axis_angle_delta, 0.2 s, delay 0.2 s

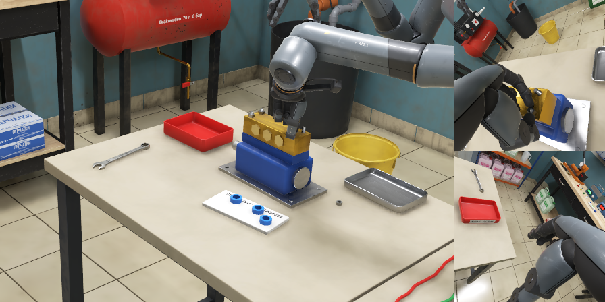R 480 -174 263, 0 0 -100, 100 0 0, 96, tips 17 -13 122, 29 106 123, 6 107 125, -18 107 121. L 503 276 142, 0 0 -100, 4 100 0, 2, tips 17 -32 107, 25 -58 110, 6 -44 75, -13 -40 66. Base. Camera 634 1745 787, 0 -90 -43, -100 -3 5

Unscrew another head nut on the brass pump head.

right position: -0.1 0.0 0.0
left position: 0.0 0.1 -0.1; rotation: 0.01 0.01 1.00 23.4; gripper: 0.0; thumb: 0.3 -1.6 -0.8; index: -0.1 1.6 -1.1; middle: 0.0 0.0 -0.4; ring: 0.0 0.0 -0.4
base: 0.0 0.0 0.0
